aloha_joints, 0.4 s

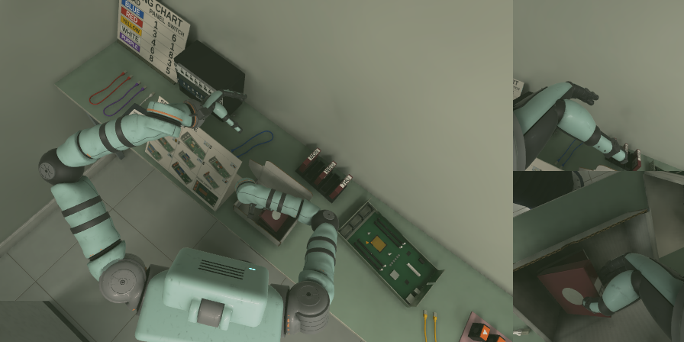R joints 61 28 -75 95 101 -132 49, 386 -135 947, -7 -85 -52, 27 49 -83, 28, tips 13 20 104, 18 61 105, 4 61 105. L joints 106 64 -55 104 109 -65 121, 455 19 1489, 4 -86 -50, -100 -7 3, 81, tips 13 10 103, 18 -89 104, 3 -89 105. Torso joints 369. Base. Camera 18 -14 2149, 40 -4 -92, 14 -98 10
[1.843, 1.125, -0.955, 1.812, 1.907, -1.141, 2.109, 1.00, 0.013, 0.010, 0.103, 0.018, -0.089, 0.104, 0.003, -0.089, 0.105, 1.060, 0.491, -1.301, 1.667, 1.768, -2.301, 0.859, 0.34, 0.013, 0.020, 0.104, 0.018, 0.061, 0.105, 0.004, 0.061, 0.105, 0.369, 0.000, 0.000, 0.000]

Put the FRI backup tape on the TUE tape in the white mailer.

[1.843, 1.125, -0.955, 1.812, 1.907, -1.141, 2.110, 1.00, 0.013, 0.010, 0.103, 0.018, -0.089, 0.104, 0.003, -0.089, 0.105, 1.022, 0.492, -1.275, 1.672, 1.688, -2.255, 0.820, 0.56, 0.013, 0.012, 0.104, 0.018, 0.071, 0.104, 0.004, 0.069, 0.105, 0.369, 0.000, 0.000, 0.000]
